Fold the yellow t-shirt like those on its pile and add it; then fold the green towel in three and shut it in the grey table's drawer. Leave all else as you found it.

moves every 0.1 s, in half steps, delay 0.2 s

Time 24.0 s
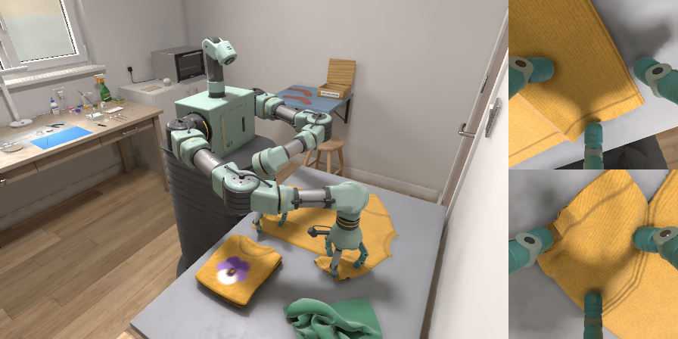C530 R559672406500600500557500582073t500455647i538522647m461522647e488609411 L506672453500600500443500418073t500545647i538478647m461478646e554604503

L498506504m500499500
R499506502
Ri501501500 Li500499500
Lm499499501
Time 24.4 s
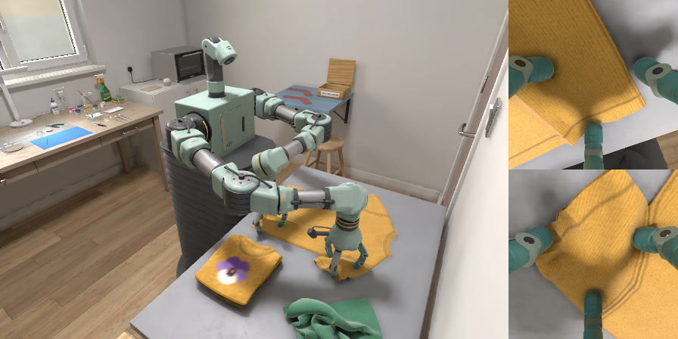C530 R559673406500600500557500582073t500455647i538522647m461522647e488610411 L506673453500600500443500418073t500545647i539478646m462478646e554605503

Ri501501500
Ri501500500 Lt500497500i498501501m501501501
Rt500506499i493496499m507496499 Lt500496500i495503500m505503500
Rt500511498i487492498m513492498 Lt500498500i498501500m502501500
R497506503t500514497i482490496m517490496 Lt500496499i494503499m506503499
Rt500512498i485492497m514492497 Lt500498500i497501500m502501500
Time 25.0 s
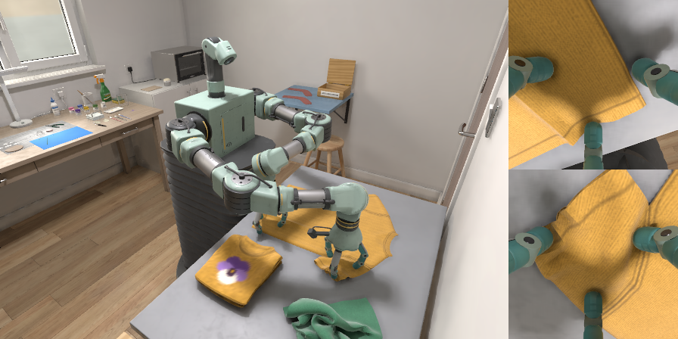C530 R559673406500600500557500582072t500456647i538522646m462522646e488610411 L506673453500600500443500418071t500543647i539478646m462478646e554605503

Ri492496499m507496499 Lt500496500i495502500m504502500
Rt500504501i498499501m502499501 Lt500500501i498501501m501500501
Rt500501502i501501502m499501502 Lt500496499i495503500m505503500
Rm498501502 Lt500498500i498501501m502501501
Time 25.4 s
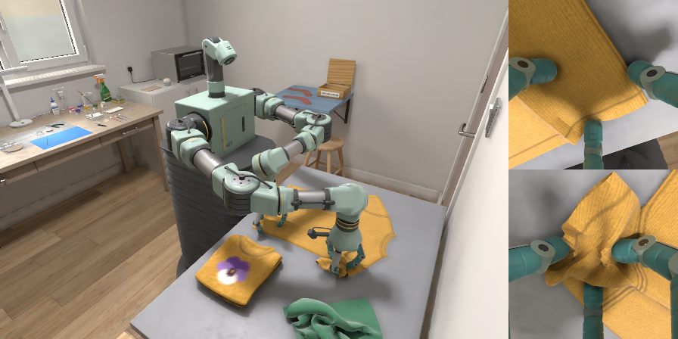C530 R559673406500600500557500582038t500469644i522513643m478513643e488610411 L506673453500600500443500418065t500540646i537479646m465480645e554605503

Rt500498501i503502501m496502501 Lt500497499i496502500m503502500
Rt500494501i507504501m493504501 Lt500492498i490505498m509505498
Rt500492502i509505502m491505502 Lt500489497i485508496m514508496
Rt500492502i509505502m491505502 Lt500491498m511507497
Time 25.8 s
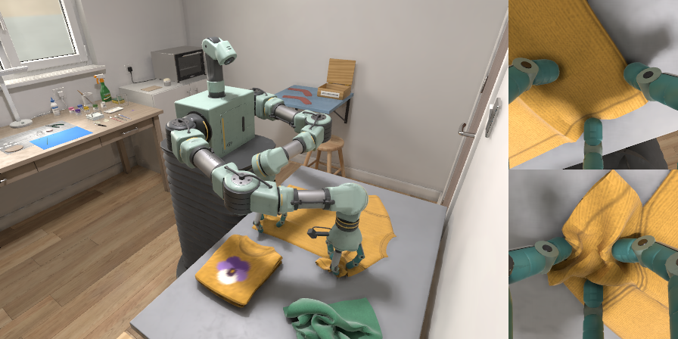C530 R559673406500600500557500582038t500471645i522513645m477513645e488610411 L506673453500600500443500418060t500536646i535481646m467481646e554605503

Rt500492502i508504502m492504502 Lt500496500i494503499m505503500
Rt500493501i506504501m494504501 Lt500499501i499500501m500500502
Rt500494501i505503501m495503501 Lt500500502i501499502m498499502
Rt500499500i501501500m499501500 Lt500501502i501499502m497498502
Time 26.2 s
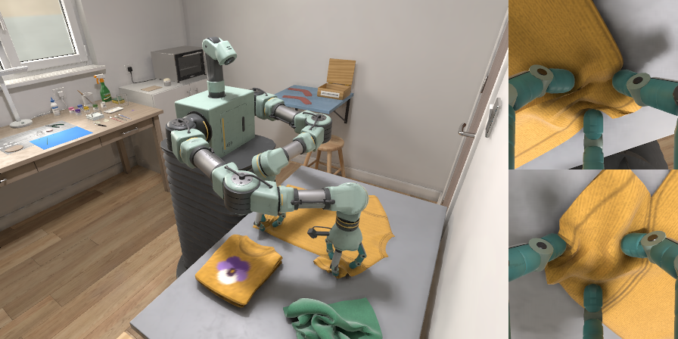C530 R559673406500600500557500582054t500466646i530517646m470517646e488610411 L506673453500600500443500418035t500526644i523488643m479488643e554605503

Rt500506499i493496499m507496499 Lt500503501i503498502m496498502
Rt500513497i485491496m515491496 Lt500506501i505497502m493496502
Rt500518495i478487492m522487492 Lt500507501i506496502m492496502
Ri484491494m516491494 Li506496502m492496502
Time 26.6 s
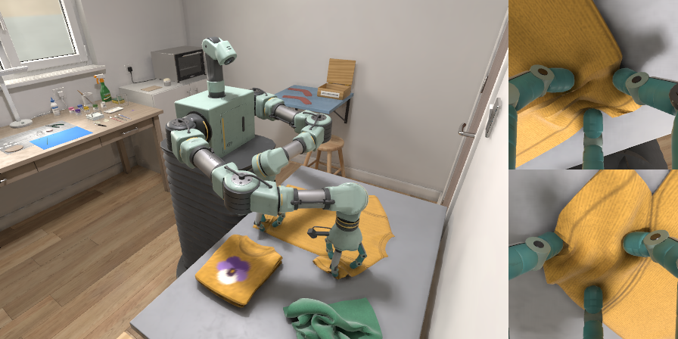C530 R559673406500600500557500582052t500466646i530517646m471517646e488610411 L506673453500600500443500418037t500528646i523487645m478487644e554605503

Rt500506500i493496499m506497499 Li506496502m493496502
Rt500500502i501501502m498501503 Lt500502500i506496502m493496502
Rt500498503i503502503m496502504 Lt500498500i499500501m500500501
Rt500494503i506504503m493504503 Lt500493498i493503498m506503499
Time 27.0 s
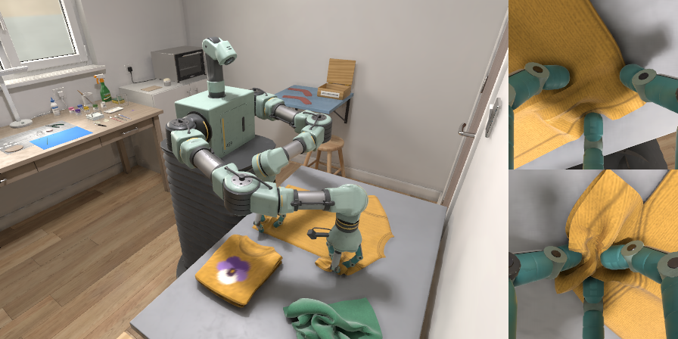C530 R558674406500600500557500582018t500481642i514508642m487508641e488610411 L506673453500600500443500418048t500533647i527485646m473484645e554605503

Rt500489503i510506503m489506503 L501504503t500489497i488506496m511506497
R499502502t500488503i511506503m489507503 Lt500490497i487507496m512507496
Rt500489503i510506503m490506503 Lt500495499i493503499m506504499
Rt500491502i508505502m491505502 Lt500499501i498500501m501500501
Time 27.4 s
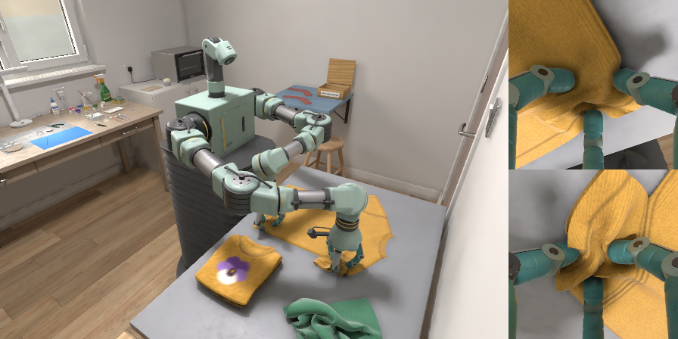C530 R559673406500600500557500582032t500476645i521512645m479512645e488610411 L506673453500600500443500418032t500525644i521488644m479488644e554605503

Rt500492502i507505502 Lt500501502i501499502m498499503
Rm494503501 Li502499502m497498502
Rt500501500i498499500m502499500 Lt500502501i503498502m497498502
Rt500509497i488493496m512493496 Lt500503501i505497502m495497502
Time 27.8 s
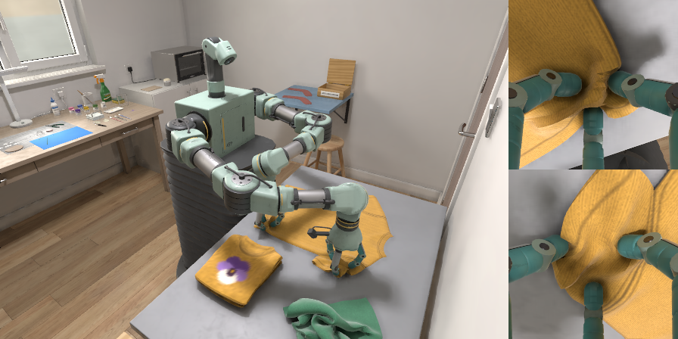C530 R559673406500600500557500582048t500468646i527516646m473516646e488610411 L506673453500600500443500418025t500523645i517490644m483490644e554605503

Rt500516495i480488492m520488492 Lt500505501i507496502m493496502
Rt500518494i479488490m521487490 Lt500505501i507496502m492496502
Rt500510497i488493495m512493495 Lt500505501i507496503m492496503
Rt500502501i499499501m501499501 Lt500504501i507496503m493496503
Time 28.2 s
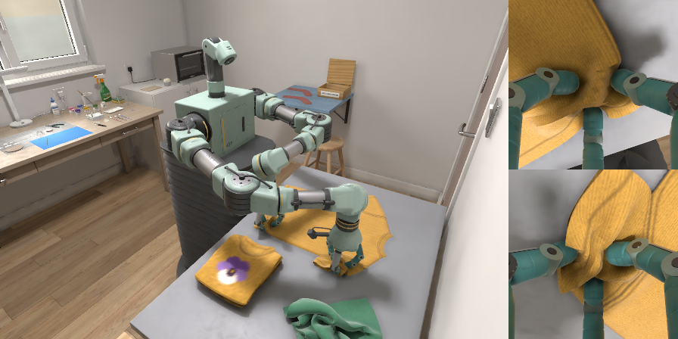C530 R559673406500600500557500582019t500480643i514508641m486508641e488610411 L506673453500600500443500418032t500526646i520489645m480488644e554605503

Rt500499502i502502503m498501503 Lt500501500i504498502m496497502
Rt500497503i504503504m495503504 Lt500495498i497502499m503502499
Rt500492504i509506505m491505505 Lt500490497i490505497m509505497
Rt500490504i512507505m488507505 Lt500487496i486508494m514508495
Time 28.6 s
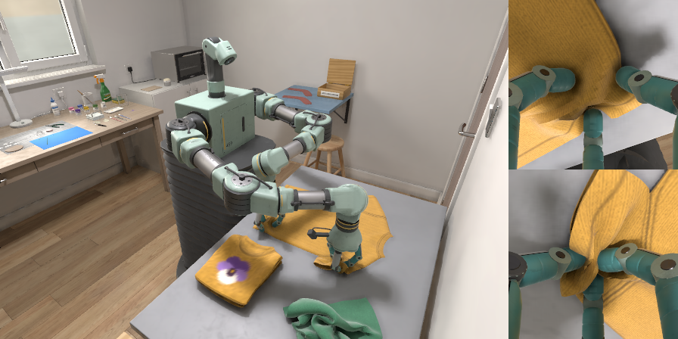C530 R559673406500600500557500582010t500484642i510506641m490506641e488610411 L506673453500600500443500418038t500529647i522487646m477487645e554605503

Rt500489504i511506504m489506504
Rt500490503i510506503m491506503 Lt500496500i495503499m505503499
Rt500491502i508505502m492505502 Li500499502m499499502
Rt500492502i508504502m493504502 Lt500502502i502498503m497498503
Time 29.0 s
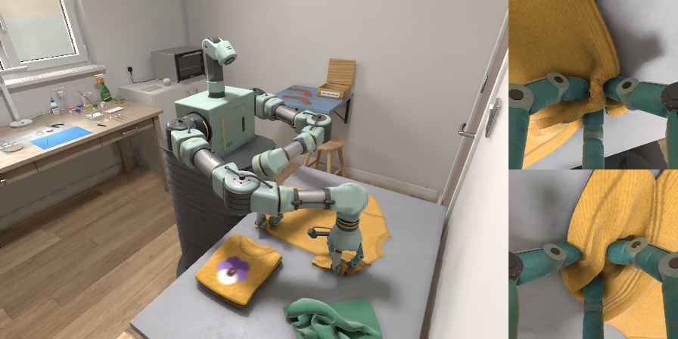C530 R559673406500600500557500582027t500479645i518511645m481511645e488610411 L506674453500600500443500418013t500517643i511494641m489493642e554605504

Ri507504502m494503502 Li503498503m496498503
Rt500495502
Rt500501500i499499500m501499500 Lt500501501i503498502m496498502
Rt500505499i493496498m506496498 Lt500501501
Rt500508497i490494496m509494496 Lt500501501i503498502m496498502
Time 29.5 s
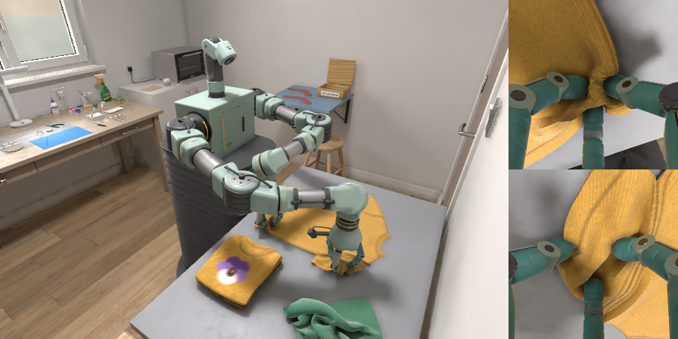C530 R559673406500600500557500582039t500472646i523514646m477514646e488610411 L506673453500600500443500418015t500518645i512493644m487493644e554605503

Ri492495497 Lt500501501
Rt500503500i497498499m503498499
Rt500499501i500500501m500500501
Rt500498502i502501502m498501502
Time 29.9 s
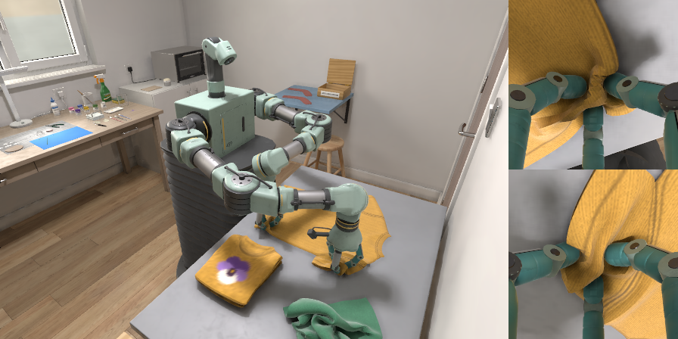C530 R559673406500600500557500582022t500480644i515509643m485509643e488610411 L506673453500600500443500418017t500519646i513492644m486492644e554605503

Rt500499501i500500501m500500501
Rt500503500i495497499m504497499 Li504498502m497498502
R498502504t500505499i493496497m507496497 Lt500503501i505497502m495497502
Ri495497498m505497498 L501500503i506496502
Rt500501501i499499500m501499500 Lt500504501i506496502m494497502
Rt500499502i502501502m498501502 Lt500503500i506496502m494497502
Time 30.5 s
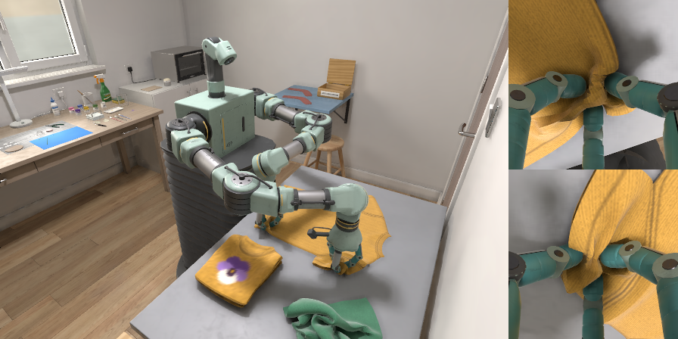C530 R559673406500600500557500582014t500483644i512507643m488507643e488610411 L506673453500600500443500418019t500520646i514492645m486492645e554605504

Rt500499501i501501501m499501501 Lt500498500i502499502m499499502
R499500502t500504499i495498498m505498498 Lt500494498i496503499m504502499
Rm505497498 Lt500488496i488507495m512506495
Rt500502500i497498499m503498499 Lt500484493i482510490m518510490
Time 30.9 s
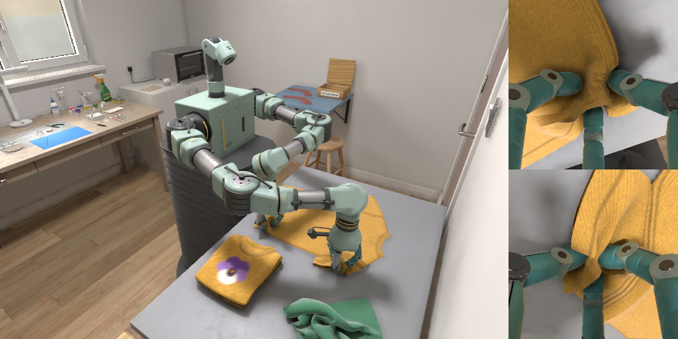C530 R559673406500600500557500582012t500484644i512506644m488507644e488610411 L506673453500600500443500418025t500522647i517490646m483490646e554605504

Rm500499501 L498500504t500490496i487507493m512507494
R498498504t500499501i501501501m499500501 Lt500496499i494503498m505503498
Rt500503499i495498498m504497498 Lt500492496i489506494m511506494
Rt500509496i488493493m512493493 Lt500490495i487507492m513507492
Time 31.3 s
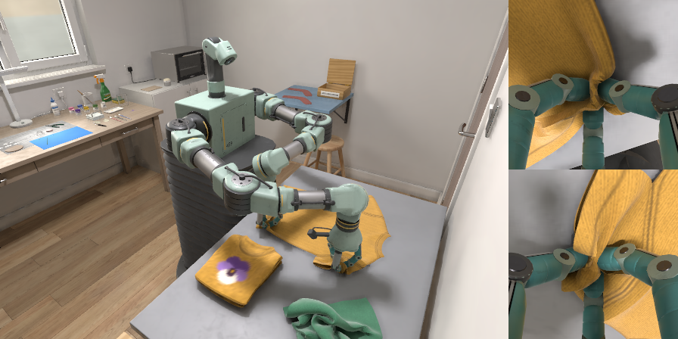C530 R559673406500600500557500582008t500487644i510505643m491506643e488610411 L507673453500600500443500418006t500512643i509496643m490494643e554605504

Rt500516492i480488486m520488486 L499496502t500484491i479511485m521512486
Rt500518490i477487483m522487483 Lt500482489i477512483m523513483
Rt500518490i477488483m522487483 Lt500482489
Rt500518489 Li477512483m523513483
Ri477488482m523487482 Lt500482489
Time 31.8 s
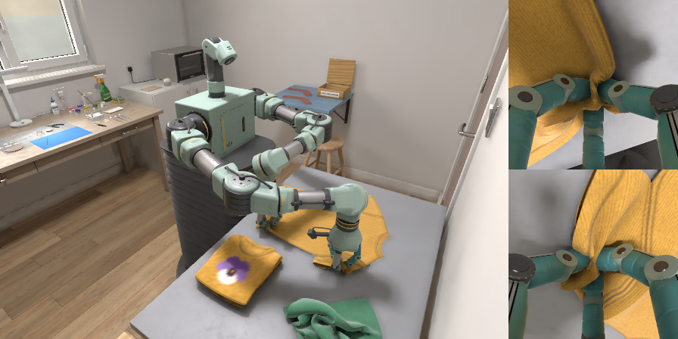C530 R559673406500600500557500582003t500489643i508504643m492504643e488610411 L506673453500600500443500418004t500511644i508496643m491495643e554605504

Rt500518489 Li477512482
R499496502
R498494504i477487482 L498496504
R500488504 L500492504
R500482504 L500488504
R502474505 L502484505
R503466508 L502480505
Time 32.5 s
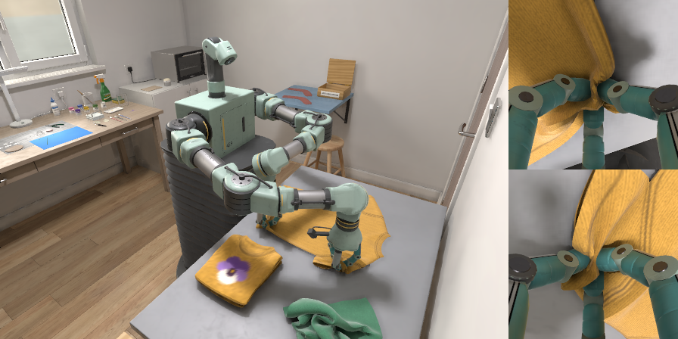C530 R559673406500600500557500582003t500489643i508504643m492505643e488610411 L506673453500600500443500418004t500511644i508496643m491495643e554605504

R502460510 L501476507
R504454510 L501472507
R502460510 L501474507
R501474507
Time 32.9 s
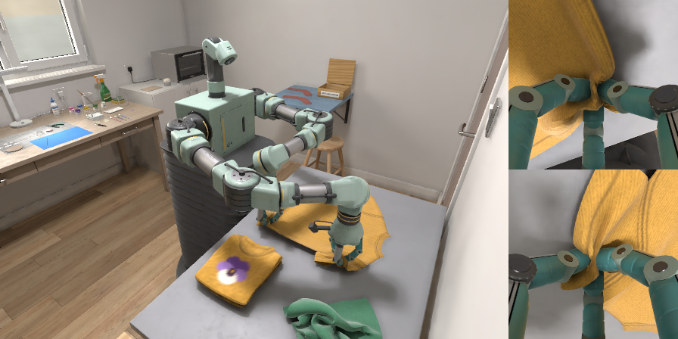C530 R559667407500600500557500582003t500489643i508504643m492505643e488607411 L507670454500600500443500418004t500511644i508496643m491495643e555603504

hold
hold
hold
hold
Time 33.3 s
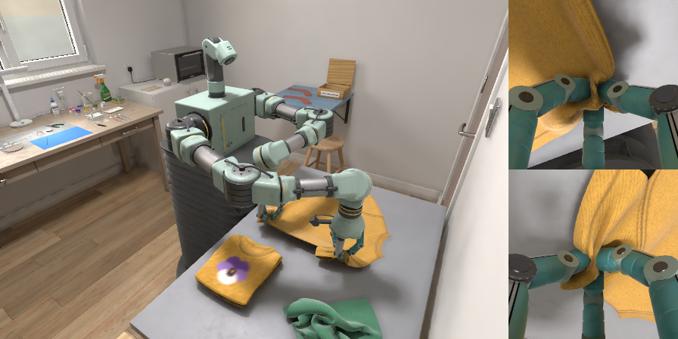C530 R560663407500600500557500582003t500489643i508504643m492505643e489604411 L507667454500600500443500418004t500511644i508496643m491495643e555601504

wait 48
R505484513493500501500 L501490507492500503500
R512470522486500503500 L504484510485500509500
R517458531481500503500 L507480514481500514500
R518458534481500505500 L506480516480500516500
R517464533481500503500 L507482514479500515500
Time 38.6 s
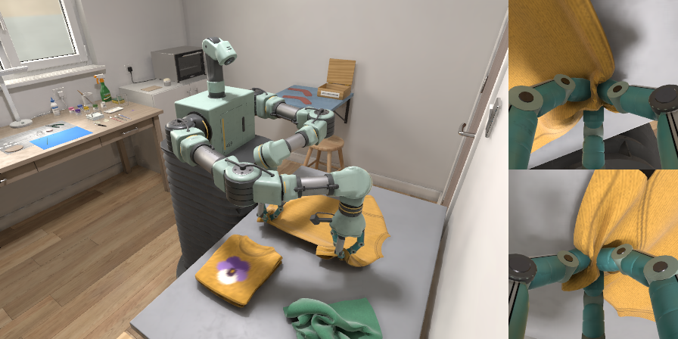C530 R560662409500600497557502582003t500489643i508504643m492505643e490603412 L507666454498600497443496418004t500511644i508496643m491495643e557601506

R515468530481500503500 L505484513479500513500
R515472530481500503500 L507486514481500514500
R517474531481500505500 L507488514481500514500
R517480533481500505500 L509490515480500516500
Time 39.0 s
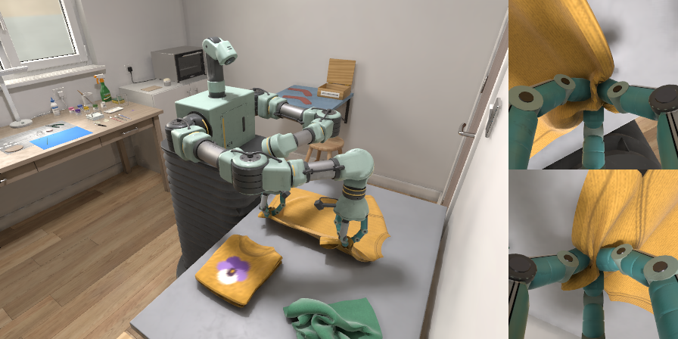C530 R564656413498599486556513582003t500489643i508504643m492505643e494597416 L508663456490598485444482419004t500511644i508496643m491495643e565604514

R517482531481500505500 L508492516479500515500e534546553
R517486533481500503500 L508494516479500515500
R517490531480500502500 L508496516479500513500
R517496533480500502500 L509496515479500513500
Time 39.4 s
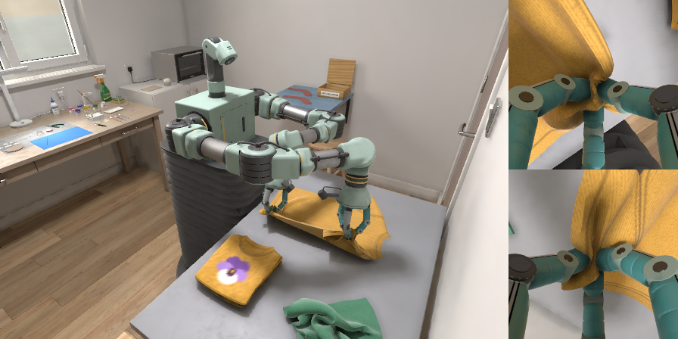C530 R566653418495597476556522580003t500489644i508504643m492504643e500593421 L509662458482595475446469422004t500511644i508496643m491495643e571610522

R517498531480500502500 L507498514479500513500
R517504531481500505500 L506500516479500515500t500481489
R517506531481500505500 L508502516480500516500
R517510533481500505500 L508504516480500516500
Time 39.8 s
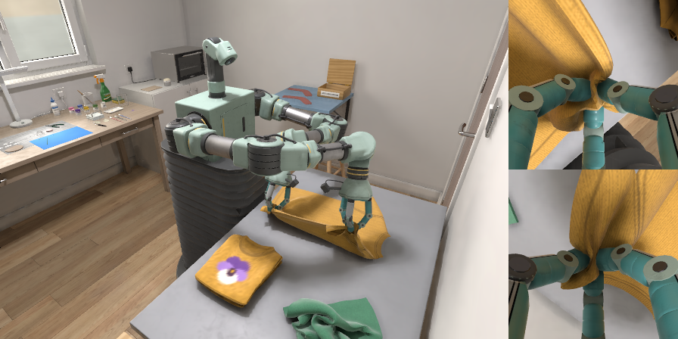C530 R570652423494593464556533576003t500489644i508504643m492504643e505592427 L511661460474589462449454427004t500511644i508497643m491495643e575617531

R515512532480500502500 L508506516479500513500t500481488m524514482
R515516530480500502500 L507508518479500513500
R515522530480500502500t500519489 L508508516479500515500
R515524530479500504500e535514562 L508510516479500515500
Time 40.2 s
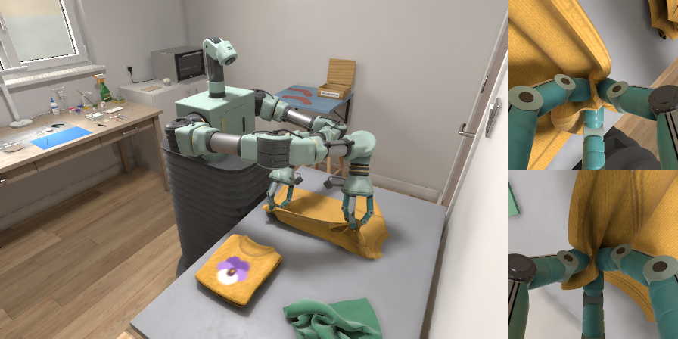C530 R573653428491588453555543572003t500489644i508503643m492504643e511592435 L513662462467581452454441433004t500510644i508496643m491495643e578626541

R515528532479500504500e536510569 L508510516479500515500
R515530530480500502500 L507512518479500513500
R515534530481500503500 L507514518479500515500
R515538530481500503500 L507516518479500515500
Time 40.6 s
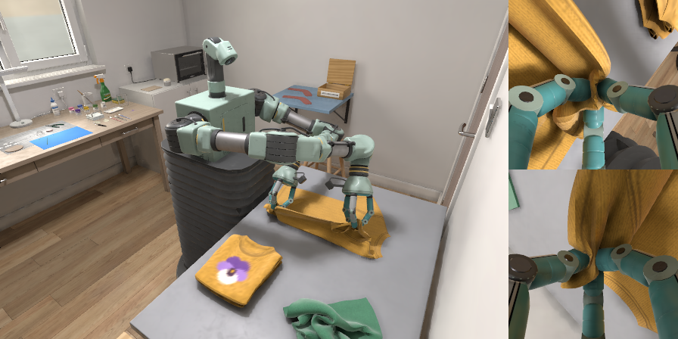C530 R576658433489581443554553566003t500489644i508503643m492504643e516594445 L514663465460571442460430441004t500510644i508496643m491495643e579635553

R514540530481500503500t500519488 L506516516481500514500
R509528521 L504512510487500510500
hold
L497500501
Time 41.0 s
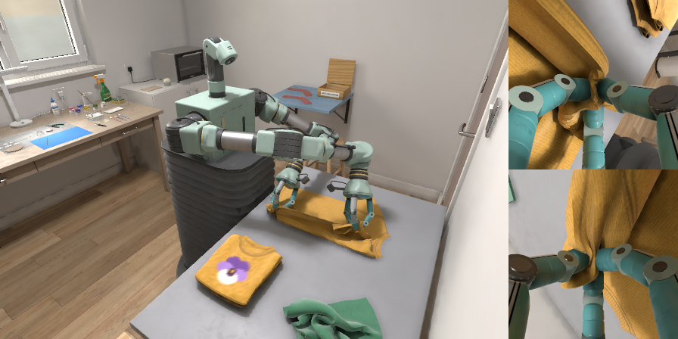C530 R579664438488574434553561559003t500489644i508503643m493504643e521599456 L516666468455560434466420450004t500511644i508497643m491495643e577644566

R496498498
hold
hold
hold
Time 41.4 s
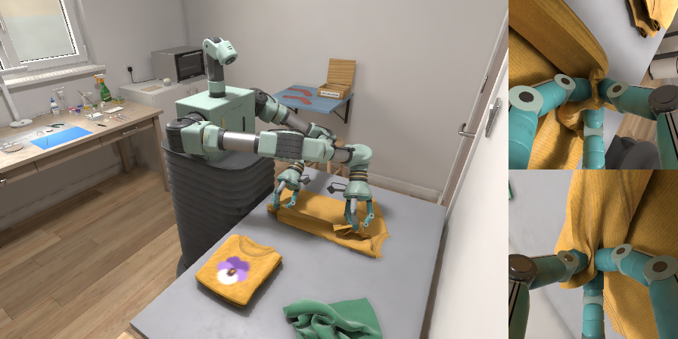C530 R580666439488572432552563557003t500489644i508503643m493504643e522601459 L516667468454557432468418453004t500511644i508497643m491495643e576646568

R496496498 L494498500
hold
R495496496 L493498497
hold
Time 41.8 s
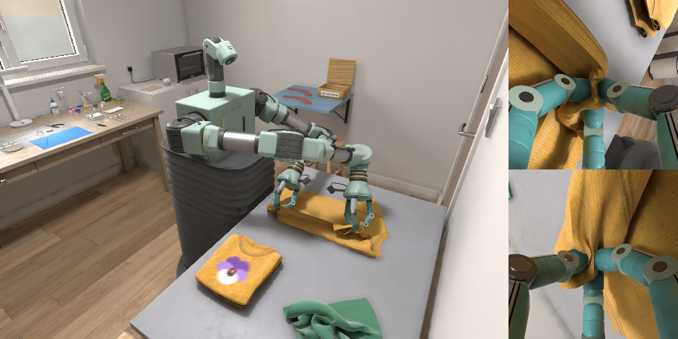C530 R580666439488572432552563558003t500489644i508503643m493504643e522601459 L516667468454557432468418453004t500511644i508497643m491495643e576646568

hold
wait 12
R497498503t500517489i479489484m521488484 L499498502t500483489i478511484m522512484
R498498504t500516491i480490486m519489486 L500498504t500484491i480510486m520511487
R501498507t500510495i487493492m513492492 L501498507t500490494i486507491m514508492
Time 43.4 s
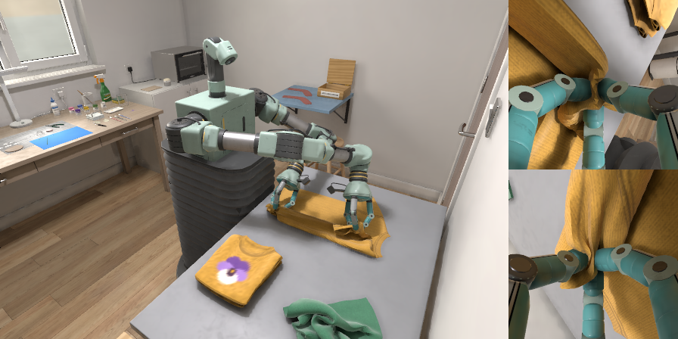C530 R579666439488572432552563558003t500489644i508503643m493504643e522601459 L516667468454557432468418453004t500511644i508497643m491495643e576646568

R502496505t500499500i499501500m500500499 L500498506t500501499i499499499m502501499
R501496507t500487502i513509503m487508503 L500498506t500514502i513491503m488493503
R500496504t500491502i510507503m490506503 L500498504t500509502i510493503m491494503
R500498506t500485502i517511503m483509503 L502498505t500516502i517489503m484490503
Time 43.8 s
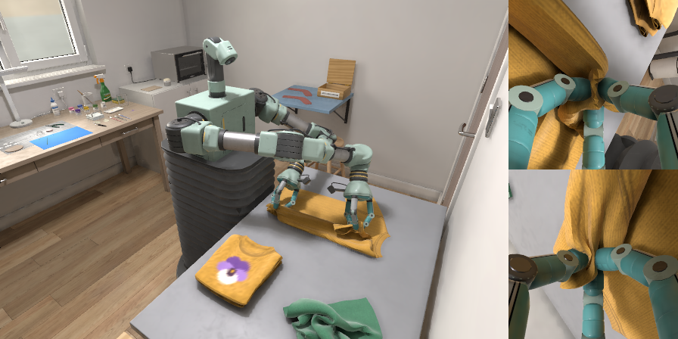C530 R580666439488572432552563557004t500488644i508503643m492505643e523602460 L516667469454557432468418453005t500511644i508496643m491495643e576646569

R500498506t500495501i506504502m494503502 L502498505t500505501i507496502m494496502
R501498507t500490500i510506500m490505500 L502498505t500511500i510494500m490494500
Rt500489500i510505500m490506500 L500498504t500510500i509495500m490495500
R498498504 L500498504
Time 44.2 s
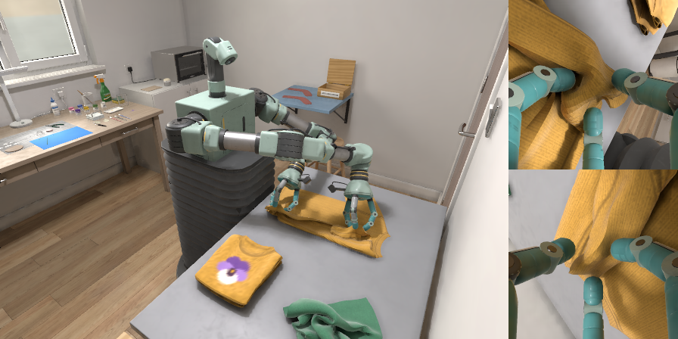C530 R581666441488572432552563558037t500473647i523514647m477513647e523602461 L517667470453557432468418453038t500527647i524486647m477486647e576646570

Ri505503500 Lt500505500m495497500
hold
hold
hold
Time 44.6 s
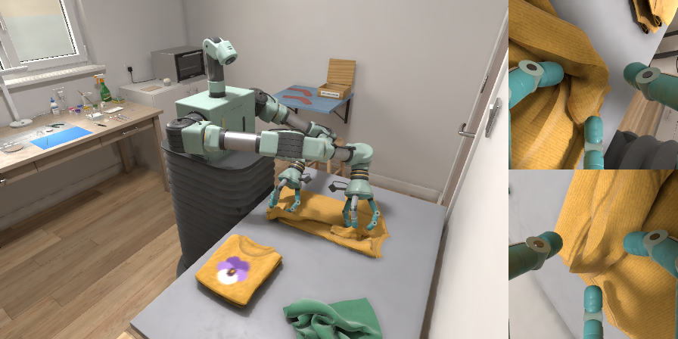C530 R581666441488572432552563557058t500463647i532518647m468518647e523602462 L517667471453557432468418453058t500537647i532482647m468482647e576645571

hold
hold
R498484504505498498500t500498500i502501500m498501500 L502488505504500495500t500502500i502499500m498499500
R500472506511498494500t500496500i503502500m497502500 L506480511510500491500t500504500i503498500m497498500
R498462506518498493500 L510472517514500488500t500503500
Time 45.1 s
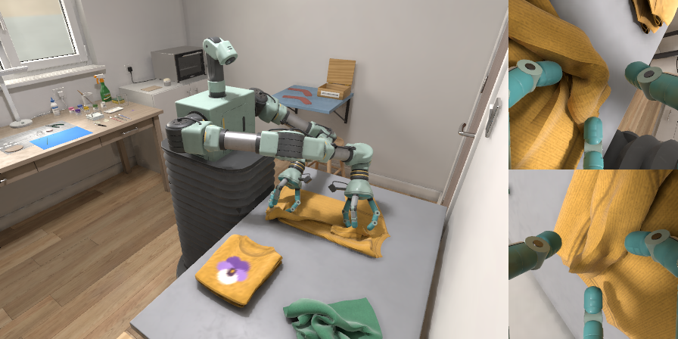C530 R581666441488572432552563558059t500462647i532519647m467519647e523602462 L517667471453557432468418453059t500538647i533481647m467481646e576645571

R493460506520500493500t500497500i503502500m497502500 L511472520515500489500t500503500i503498500m497498500
R491462507520500493500t500498500i503501500 L513472521515500489500t500502500i503498500
R491462507518498493500t500497500i504502500m497502500 L515472521515500489500t500504500i504498500m496498500
R488466508519498491500t500497500 L516472524515500489500
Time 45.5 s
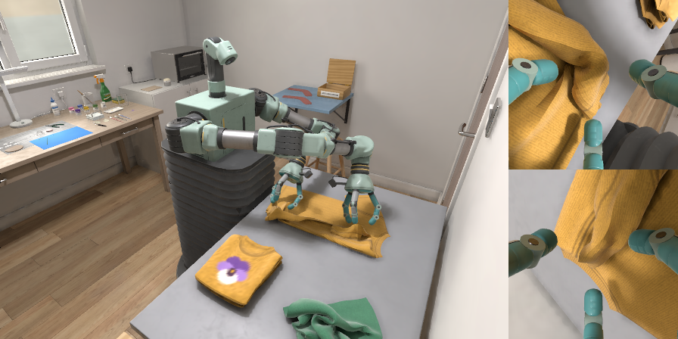C530 R581661443491579439554555564067t500458647i536521647m464521647e522597457 L520663474457565437463424447067t500542647i536479647m464479646e579639570

R485466505521498491500t500496500i503502500m497502500 L517472527518500488500t500503500i502499500
R481466505522500494500m497501500 L520472526521500487500
R476468501521500496500t500496500i503502500m496502500 L520472526524500484500t500502500i502499500m498499500
R468468499520500498500 L520472526525502482500
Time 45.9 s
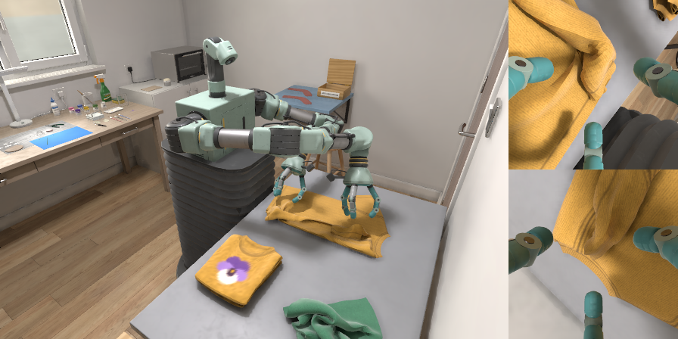C530 R580655444496586449556545570074t500454647i539523647m461523647e518592450 L523659478462573443459432440074t500545647i539478647m461478646e583631569

R458468496522500499500t500497500i503502500m497502500 L521472526525502482500t500502500i502499500m498499500
R449468492522500499500t500497500i503502500 L524472525525500482500
R440470488522500499500t500496500i504502500m497502500 L526474526525500482500t500502500i502499500m498499500
R429472483522500499500 L528474527527500483500
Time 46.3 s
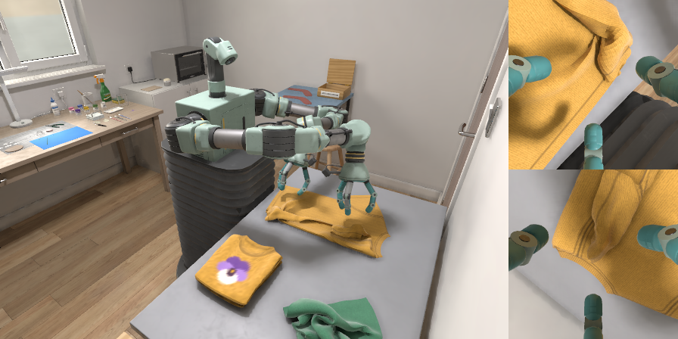C530 R575650445497592460556535575082t500451647i542524647m458524647e513588441 L527655483469584455452445431077t500547647i540477647m459477646e586619565

R421472482522500499500t500497500i503502500m496502500 L530474528527500483500t500502500i502499500m498499500
R412472478522500499500 L531474528527500481500
R403474477522500499500t500496500i503502500m496502500 L533474529526500480500t500502500i502499500m498499500
R396474474522500499500t500497500 L535474530526500480500
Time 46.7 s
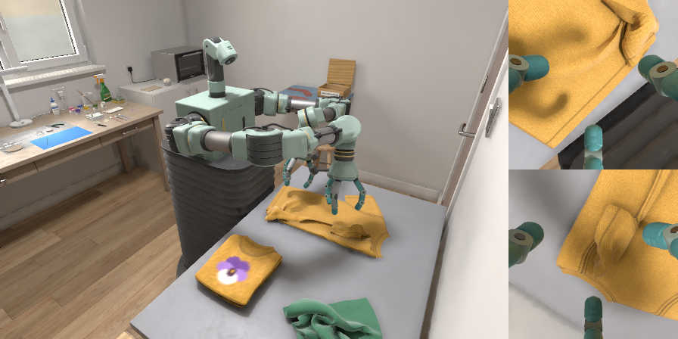C530 R563646442498596472556524579090t500447647i546526647m454526647e504585427 L533651488478592468448461424081t500549647i542476647m458476646e587607563

R391476471522502499500t500496500i504502500m497502500 L536474533525500482500t500502500i502499500m498499500
R385476469522500499500 L538476533525500482500
R379478467523500501500t500497500i504502500m497502500 L540476534527500483500t500502500i502499500m498499500
R372478464523500501500 L542478535527500483500
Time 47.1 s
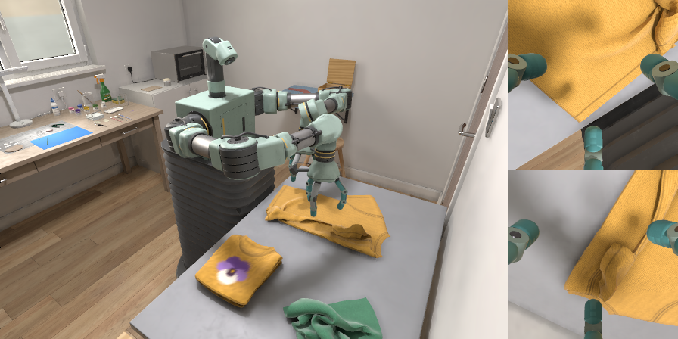C530 R546642438500599485557513581097t500443647i549528647m451528647e488585412 L540647494488598483444479420085t500551646i544475647m456475646e587596561

R376480465522500500500 L541478532525500482500i501499500
R410484477515500500500 L529484525516500487500
R452492491
L504496506503500497500
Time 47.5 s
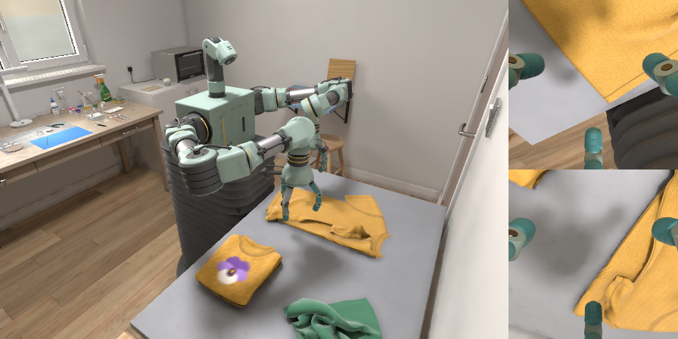C530 R525639432500600498556501583103t500441647i552530647m449530647e466588400 L547644500498600497443497418088t500552646i545474647m455474646e585587561

R501498503
hold
R506498502t500504500i497498500m503498500
R533502503501494498500t500505500i496498500m504498500
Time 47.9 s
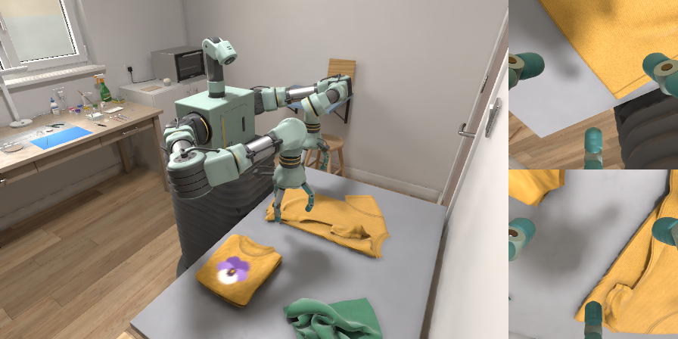C530 R522639431500600500556500583103t500441647i552530647m449530647e460588398 L549644501500600500443500418088t500552646i545474647m455474646e585584561

R567508506504488495500t500511500i489494500m511494500
R594514509505484493500t500503500i496498500m504498500
R600518510505482493500t500504500i496498500m504497500
R594518509505482493500t500501500m501499500
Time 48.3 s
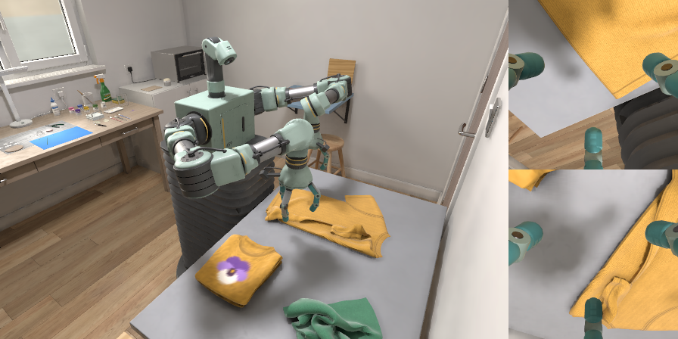C530 R528639431501600502553498585087t500449647i545526647m455526647e464589399 L548643501500600500443500418088t500552646i545474647m455474646e585584560

R588518509505482493500i490494499m510494499
R580518510506482492500t500502500i497498500m503499500
R577520508506482492500t500509500i494496500m506496500
R570522508506482492500t500512499i496497500m504498500
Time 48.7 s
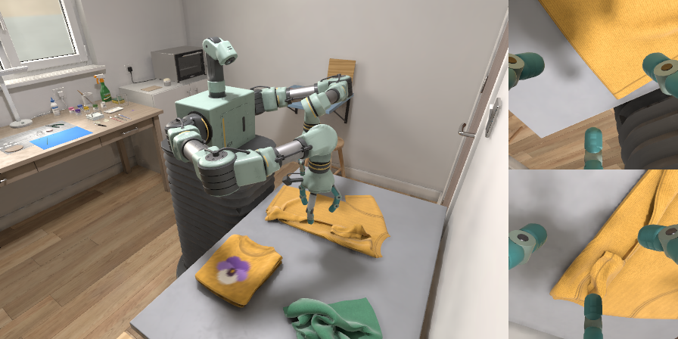C530 R545643433504600505544494590078t500450647i540523646m461523646e476591404 L548644501500600500443500418088t500552646i545474647m455474646e585584560

R564522507505482493500t500512500i492496500m508495500
R555524508505482493500t500503499i495497499m505497499
R549522508505482493500t500509498i486492497m514492497
R543522507506482492500t500505500i496498500m504498500
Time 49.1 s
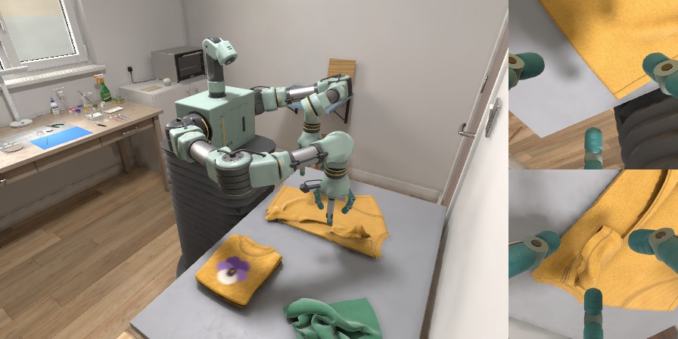C530 R557647434507599510533489594061t500463647i534520646m467519647e485594409 L548644501500600500443500418088t500552646i545474647m455474646e585584560

R538524507505482493500t500503501i497498501m503498501
R532526507504488495500t500502501i499499501m501499501
R527526507502494496500t500504501i497498501m503498501
R522528505t500502500i498499500m502499500
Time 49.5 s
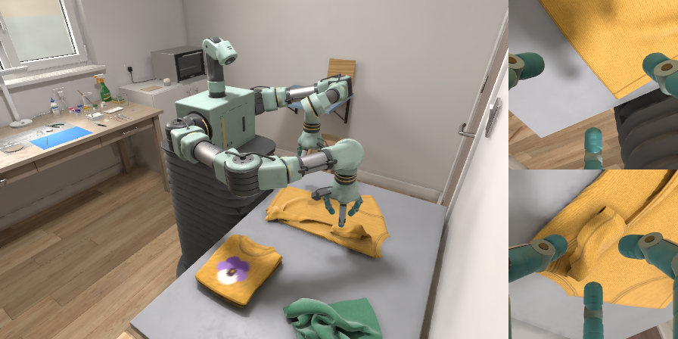C530 R565652436509599514522485596048t500467646i527516646m473516646e490597412 L548644501500600500443500418088t500552646i545474647m455474646e585584560

R519528506t500508498i490494497m510494497
R516530504t500503499i498499499m503499499
R510530506t500506498i494496498m507496498
R505520504t500498501i503502502m496502502
